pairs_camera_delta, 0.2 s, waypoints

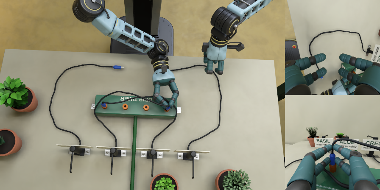R 94 34 986, 15 95 -27, -99 15 -4, 0, tips 19 -7 131, 19 9 132, -19 12 130, -19 -12 130. L 255 -100 1011, -1 60 80, -4 80 -59, 26, tips 18 21 109, 19 -21 109, -19 -21 109, -19 21 109. Camera 1058, 0 -28 -96

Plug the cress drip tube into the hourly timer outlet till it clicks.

R: position x=+0 y=+5 z=+10 rotation rx=+0.4 ry=-0.1 rz=+0.0 grip=-1 thumb thumb_x=+0 thumb_y=+34 thumb_z=-26 index index_x=+0 index_y=-48 index_z=-46 middle middle_x=+0 middle_y=-45 middle_z=-39 ring ring_x=+0 ring_y=+44 ring_z=-39 | L: position x=+0 y=+1 z=+1 rotation rx=+0.1 ry=+0.0 rz=+0.0 grip=+1 thumb thumb_x=+0 thumb_y=+0 thumb_z=+0 index index_x=+0 index_y=+0 index_z=+0 middle middle_x=+0 middle_y=+0 middle_z=+0 ring ring_x=+0 ring_y=-1 ring_z=+0
